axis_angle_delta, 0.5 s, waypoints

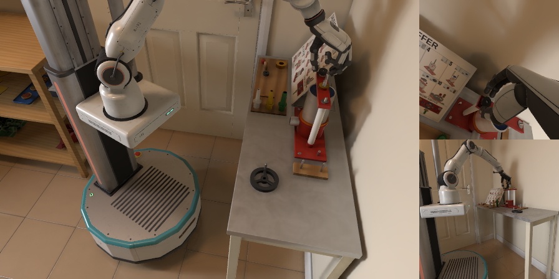R 642 476 996, 0 -1 -100, 93 36 0, 38, tips 22 36 176, 34 96 178, 9 96 178, -14 57 94, -30 56 85. Base. Camera 840 -543 1594, -40 57 -71, 82 57 -1

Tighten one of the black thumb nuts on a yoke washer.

position: 0.1 -0.2 -0.1; rotation: 0.02 0.00 1.00 28.0; gripper: 3.8; thumb: 0.0 0.0 0.0; index: 0.0 0.0 0.0; ring: 0.0 0.0 -0.1; little: 0.0 0.0 -0.1
base: 0.0 0.0 0.0
